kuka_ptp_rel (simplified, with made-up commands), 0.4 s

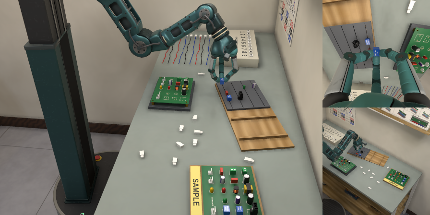R joints 9 22 102 -15 -86 -163, 534 -109 106, 0 -3 -100, -86 52 -2, 7, tips 0 -15 151, 14 8 152, -4 2 151. Torso joints 686. Base. Camera 357 -1232 715, -4 84 -55, 100 2 -4

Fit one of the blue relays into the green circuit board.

PTP_REL {A1 1.83, A2 -13.16, A3 19.45, A4 -2.37, A5 -6.30, A6 -0.95}
GRIP(0.0)
